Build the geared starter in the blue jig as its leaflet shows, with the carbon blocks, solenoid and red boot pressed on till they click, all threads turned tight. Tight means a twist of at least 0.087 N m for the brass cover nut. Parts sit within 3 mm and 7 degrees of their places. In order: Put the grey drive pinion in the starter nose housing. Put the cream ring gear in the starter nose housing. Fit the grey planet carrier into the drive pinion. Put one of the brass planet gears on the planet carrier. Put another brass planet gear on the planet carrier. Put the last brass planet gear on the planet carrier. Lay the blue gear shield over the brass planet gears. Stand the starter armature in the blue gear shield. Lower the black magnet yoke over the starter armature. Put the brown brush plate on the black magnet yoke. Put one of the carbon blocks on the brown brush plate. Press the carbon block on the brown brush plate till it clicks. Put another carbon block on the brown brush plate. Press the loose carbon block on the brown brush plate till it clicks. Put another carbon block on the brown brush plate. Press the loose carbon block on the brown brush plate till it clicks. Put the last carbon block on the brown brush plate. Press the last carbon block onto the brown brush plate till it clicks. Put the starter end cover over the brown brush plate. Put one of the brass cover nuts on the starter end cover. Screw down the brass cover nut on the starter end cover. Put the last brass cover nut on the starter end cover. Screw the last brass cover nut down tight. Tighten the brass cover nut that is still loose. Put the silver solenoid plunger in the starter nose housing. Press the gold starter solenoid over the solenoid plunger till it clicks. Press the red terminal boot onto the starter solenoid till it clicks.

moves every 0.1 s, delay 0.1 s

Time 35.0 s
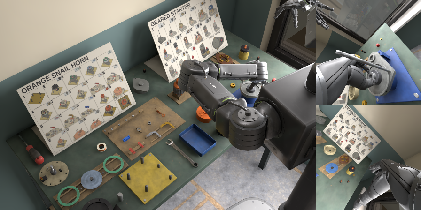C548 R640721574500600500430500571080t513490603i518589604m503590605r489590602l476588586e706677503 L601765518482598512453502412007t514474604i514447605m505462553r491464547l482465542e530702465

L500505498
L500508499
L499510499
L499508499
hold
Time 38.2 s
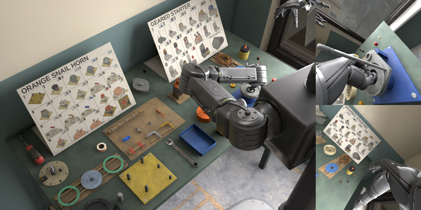C548 R640721574500600500430500571080t513490603i519589604m504590605r490548592l478558591e706677503 L601769518482598512453502412000t514466601i514455601m506464557r492466551l483467546e531704464

Rr501486464l503475460 Lm500500497r500500498
Rl501495474 Lr500500498l500499498
Rr500500496l500501491 Lm500499498r500499498
R497499498501499500500r500500498 L500497499t499511503i498488504m500500508r500500506l500500505
R487499496501497500500l500500498 L500485499t499517504i498483504r500498505
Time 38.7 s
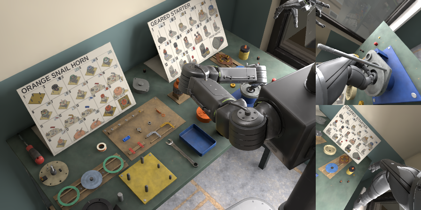C548 R640721574500600500430500571080t513489603i520589604m505590605r491534556l482533551e706677503 L601769518482598512453502412000t514466601i514455601m506463554r492466548l482467544e531704464

R473499493502494499500l500500499 L499470499t499516503r500500506e497480503
R456499490503490498500 L498452498e493468503
R443499488504487498500 L495440498500499499500i500498500l500500501e491460502
R436499486505485498500 L484438495500497499500e483462496
R434499486505484498500 L470443492499494498500e472465488
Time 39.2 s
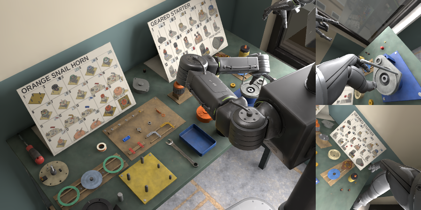C548 R622721571503600504420499560080t513489603i520589604m505590605r491534555l482533550e698672509 L600750518483598512454503411019t513483604i513438605m506464562r492466555l482467550e527692464

R433499486505483498500 L454456487499491497500
R433499486505483498500e455488522 L441469484499488497500
R433499485505484498500e453488520 L434479483499487497500
R433499485505484498500e450490518 L431484483499486497500
R434499486505484498500e448493516 L431485483498486496500
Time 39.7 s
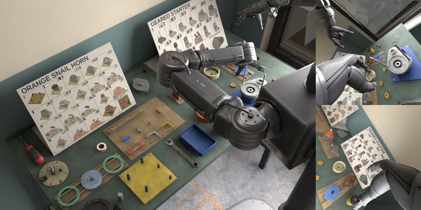C548 R597721566504599511409499542080t513489603i520589604m505590605r491534555l482533550e683667516 L579737513485598510467504406019t513483604i513438605m506464562r492466555l482467550e512685455

R434501486505484499500e446497514 L431486482498486496500
R436507486505485499500e446502512 L431486482498486496500
R440516487505486499500e447508510 L431486482499486496500
R454532490504489499500e456517509 L431486482499486496500
R470548493503492500500e468522507 L431486482499486497500
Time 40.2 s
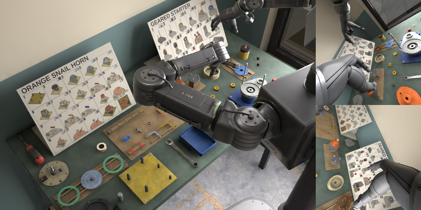C548 R568726561504598519402500519080t513489603i520589604m505590605r491534555l482533550e657667523 L547731505491599505488504401019t513483604i513438605m506464562r492466555l482467550e492681429

R486560496 L432486483498486497500
R496565498 L433485483498486497500
R500566499 L433485483498486496500
R502567500e485534503 L433486482499486496500
R502567499 L433486483499486497500
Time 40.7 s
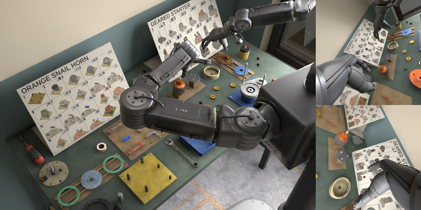C548 R564750560503598521401500515080t513489603i520589604m505590605r491534555l482533550e651677525 L521725498495600502507502400019t513483604i513438605m506464562r492466555l482467550e486681411

R502564499 L435486483499486497500
R502554499 L444488486499488497500
R502541500 L457491488499491498500
R502525500 L475494493
L489497496500497500500
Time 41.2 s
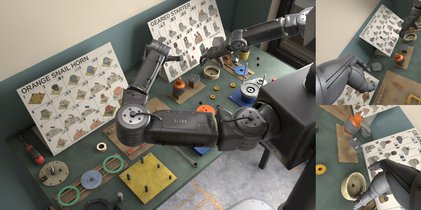C548 R564774560503598521401500515080t513489603i520589604m505590605r491534555l482533550e644692524 L496721492500600500525500403019t513483604i513438605m506464562r492466555l482467550e485681395

hold
hold
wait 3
L503499500
hold
L503499500
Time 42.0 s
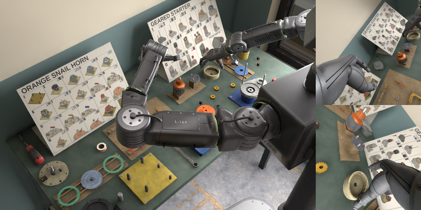C548 R564775560503598521401500515080t513489603i520589604m505590605r491534555l482533550e644693524 L495720491500600500526500403019t513483604i513438605m506464562r492466555l482467550e485681395

Le500497502
hold
hold
hold
R502510499
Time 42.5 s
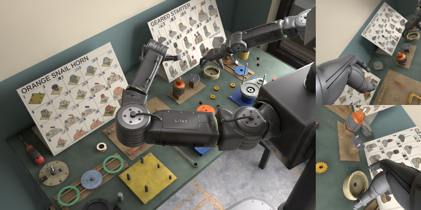C548 R564775560503598521401500515080t513489603i520589604m505590605r491534555l482533550e644692524 L496720491500600500526500403019t513483604i513438605m506464562r492466555l482467550e485680395

R503520499
R503524499499500500500
R502520499
R501512499500500500500
hold
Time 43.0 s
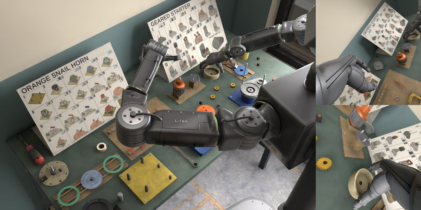C548 R564782561503598520401500515080t513489603i520589604m505590605r491534555l482533550e642698523 L496720492500600500526500403019t513483604i513438605m506464562r492466555l482467550e485680395

hold
Rt500503501i500495501m500497500
Rt500505501i500492501m500495500
Rm500495500
Rt500505501i500495500m500495500
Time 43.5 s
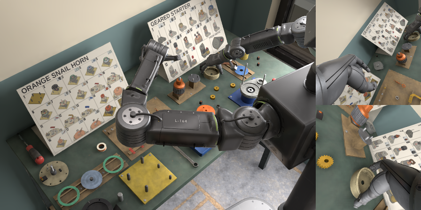C548 R564783561503598521401500515079t513493604i520583605m505586605r491534555l482533550e642699523 L496720491500600500526500403019t513483604i513438605m506464562r492466555l482467550e485680395

Rt500506500i500495500m500495500
Ri500499500m500495500
Rt499500500m500495500
Rt500499500m500495500
Rt500507501i500496501m500498500
Rt501519501i500492501m500495500r500500498l500500498
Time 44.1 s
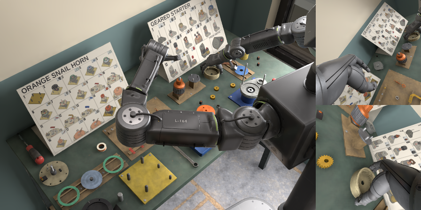C548 R564783561503598521401500515073t513494604i520580605m505579605r491534555l482533550e642699523 L496720492500600500526500403019t513483604i513438605m506464562r492466555l482467550e485680395

Rt501528500i499488501m500492500l501500498
Rt501527500i499486501m500489500r500500497
Rm500488499l501501498
Rr500500498
Rr500500498l500500498
Rr500500498l500500498
hold
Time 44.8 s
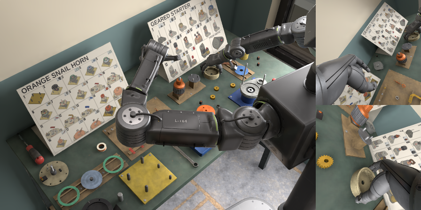C548 R564783561503598521401500515068t513499605i520580605m505580605r492534551l482533546e642699523 L496720492500600500526500403019t513483604i513438605m506464562r492466555l482467550e485680395

Rr500500498l500500498
hold
hold
Rr500501498l500501499
R502499498
hold
hold
Rt501525499r500501499l500501499
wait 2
R501485499e501488502
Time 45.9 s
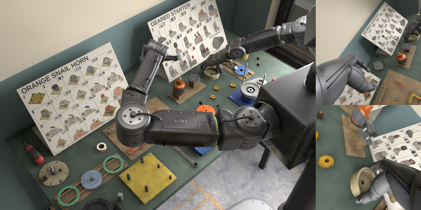C548 R564783561503598521401500515068t513499605i520580605m505580605r492535547l481535543e642699523 L496720492500600500526500403019t513483604i513438605m506464562r492466555l482467550e485680395

R501469499
R501451498
R501439498
R501432498e515462502
R501429498e514461500
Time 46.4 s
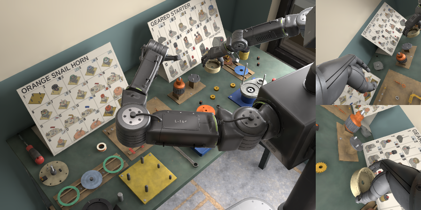C548 R564767561503598521401500515068t513499604i520580605m505580605r492535547l481535543e647686525 L496720492500600500526500403019t513483604i513438605m506464562r492466555l482467550e485681395

R501429498e513463498
R502429497e514467497
R505430494499498499500e516471496
R510433488499495499500e521474495
R521447475499489500500e532480494
